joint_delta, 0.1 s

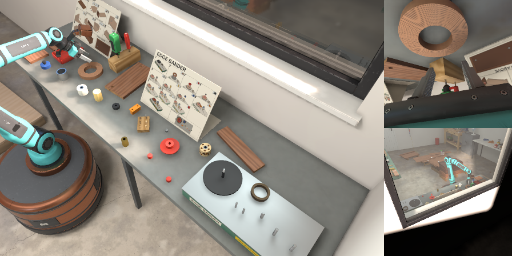R joints -14 -23 128 -34 49 58, 528 22 98, 56 -29 -77, 45 89 -1, 56. Base. Camera -207 -1316 1175, 51 38 -77, 62 -78 2

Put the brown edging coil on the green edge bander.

R429527509421545677500 B500500500
